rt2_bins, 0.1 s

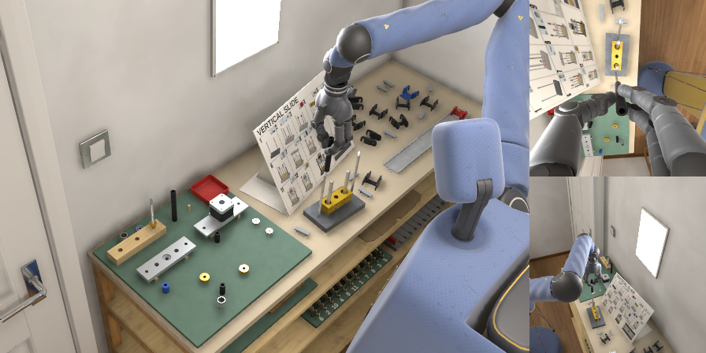R 562 -267 1160, -4 0 -100, -100 9 4, 1, tips 0 -14 176, 15 9 178, -15 10 178. Base. Camera -219 916 2334, 47 -56 -68, -73 -69 6

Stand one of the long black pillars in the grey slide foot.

0 128 128 126 128 128 128 255 128 128 128 128 128 128 128 128 128 128 128 128
